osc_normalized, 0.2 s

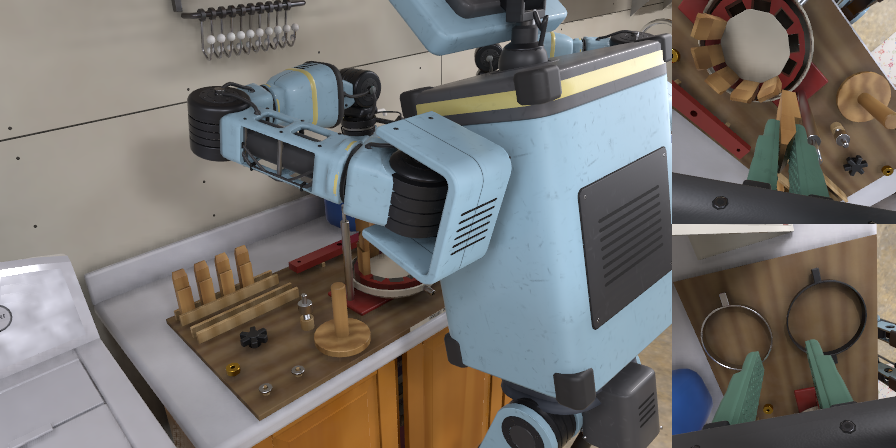R 397 -386 259, -1 1 -100, -100 -2 1, 38. L 358 69 269, 1 0 -100, -56 83 -1, 10. Base. Camera -461 747 679, 73 -54 -42, -62 -78 -8

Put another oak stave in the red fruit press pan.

[0.000, 0.000, 0.000, 0.000, 0.000, 0.000, 0.30, -0.098, -0.059, -0.222, -0.001, 0.003, -0.219, 1.00, 0.000, 0.000, 0.000]
